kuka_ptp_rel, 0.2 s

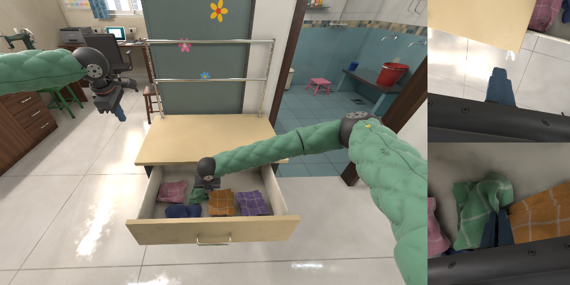R joints 82 25 -113 112 -121 68 -85, 643 33 658, 21 3 -98, 3 -100 -3, 2. L joints 115 65 -110 119 89 -79 -35, 710 348 1017, 24 0 -97, -97 -3 -24, 0. Torso joints 591. Base. Head 0 39. Camera 148 4 1361, 77 0 -64, 0 -100 0

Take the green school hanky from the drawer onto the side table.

R: PTP_REL {A1 0.06, A2 0.17, A3 -0.01, A4 0.15, A5 0.00, A6 0.00, A7 -0.04}
R: GRIP(0.3)
